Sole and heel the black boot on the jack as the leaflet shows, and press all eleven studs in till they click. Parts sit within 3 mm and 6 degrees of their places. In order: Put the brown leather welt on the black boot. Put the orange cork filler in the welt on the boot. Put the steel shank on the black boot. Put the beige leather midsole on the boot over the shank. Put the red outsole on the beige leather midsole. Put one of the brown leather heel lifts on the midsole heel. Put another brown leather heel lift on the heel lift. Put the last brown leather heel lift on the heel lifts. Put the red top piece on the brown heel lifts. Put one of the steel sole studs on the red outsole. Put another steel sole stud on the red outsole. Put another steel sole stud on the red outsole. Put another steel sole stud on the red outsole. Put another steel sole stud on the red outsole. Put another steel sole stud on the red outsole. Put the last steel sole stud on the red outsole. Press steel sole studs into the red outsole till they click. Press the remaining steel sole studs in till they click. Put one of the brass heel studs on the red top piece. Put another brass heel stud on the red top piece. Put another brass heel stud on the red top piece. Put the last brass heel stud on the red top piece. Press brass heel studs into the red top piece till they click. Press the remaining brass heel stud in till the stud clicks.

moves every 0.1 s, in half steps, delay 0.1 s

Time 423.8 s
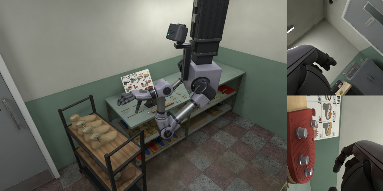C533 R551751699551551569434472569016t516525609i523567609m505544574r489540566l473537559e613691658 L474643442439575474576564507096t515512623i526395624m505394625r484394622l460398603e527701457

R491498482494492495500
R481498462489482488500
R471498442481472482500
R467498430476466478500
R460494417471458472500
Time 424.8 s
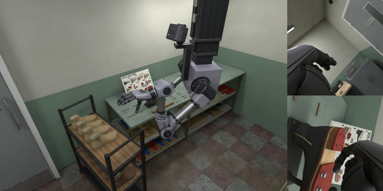C533 R535748668532563571405522523016t516525609i523567609m505544574r489540566l473537559e613686660 L474643442439575474576564507096t515512623i526395624m505394625r484394622l460398603e527701457

R455492411463452468500
R453490412465450467500
R455496411465452467500
R456498413466452468500
R456498416464452469500
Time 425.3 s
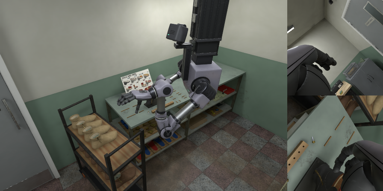C533 R522747643522576561419549467016t516525609i523567609m505544574r489540566l473537559e602694660 L474643442439575474576564507096t515512623i526395624m505394625r484394622l460398603e527701457

R455498421463450468500
R462498433465450467500
R469498446466452468500
R479498463469458473500
R485498481473464475500
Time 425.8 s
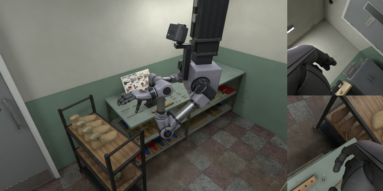C533 R513747626521587545457550425016t516525609i523567609m505544574r489540566l473537559e585707652 L474643442439575474576564507096t515512623i526395624m505394625r484394622l460398603e527701457

R495500494480472480500
R497500500486480485500
R501502502491490492500
hold
R501500502
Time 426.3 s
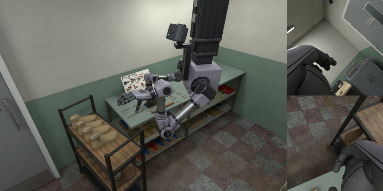C533 R513747625524589539476545414016t516525609i523567609m505544574r489540566l473537559e579706654 L474643442439575474576564507096t515512623i526395624m505394625r484394622l460398603e527701457

R500500500500500500500
hold
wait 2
B499496501
B498489503
R500500503 B497481505
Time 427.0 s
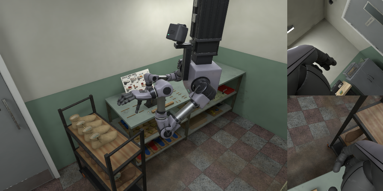C533 R513747626524589539476545414016t516525609i523567609m505544574r489540566l473537559e579705656 L474642443439575474576564508096t515512623i526395624m505394625r484394622l460398603e528701458

B496473507
B495465509
B493458511
B492451513
B492446514
